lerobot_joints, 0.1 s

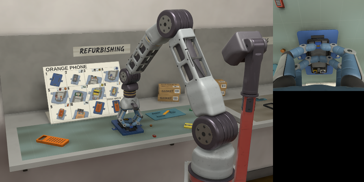R joints 43 27 113 0 40 -72, 684 -341 25, 0 -1 -100, 87 49 0, 10, tips 18 -13 131, 18 13 131, -18 6 130, -18 -5 130. Torso joints 293. Base. Camera 437 1169 661, 14 -95 -29, -99 -14 1
{"j1.pos": 42.5, "j2.pos": 26.6, "j3.pos": 112.7, "j4.pos": -0.3, "j5.pos": 40.4, "j6.pos": -71.9, "grip.pos": 8, "thumb_x.pos": 18.4, "thumb_y.pos": -13.0, "thumb_z.pos": 131.1, "index_x.pos": 18.4, "index_y.pos": 13.0, "index_z.pos": 131.0, "middle_x.pos": -18.4, "middle_y.pos": 6.4, "middle_z.pos": 129.8, "ring_x.pos": -18.4, "ring_y.pos": -5.3, "ring_z.pos": 129.8, "t1.pos": 292.8, "forward.pos": 0.0, "left.pos": 0.0, "turn_left.pos": 0.0}

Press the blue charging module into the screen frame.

{"j1.pos": 42.5, "j2.pos": 26.8, "j3.pos": 112.8, "j4.pos": -0.3, "j5.pos": 39.9, "j6.pos": -71.9, "grip.pos": 0, "thumb_x.pos": 18.4, "thumb_y.pos": -7.2, "thumb_z.pos": 127.8, "index_x.pos": 18.4, "index_y.pos": 4.4, "index_z.pos": 126.4, "middle_x.pos": -18.4, "middle_y.pos": 0.0, "middle_z.pos": 126.2, "ring_x.pos": -18.4, "ring_y.pos": 1.0, "ring_z.pos": 126.2, "t1.pos": 292.8, "forward.pos": -0.1, "left.pos": -0.1, "turn_left.pos": 0.0}
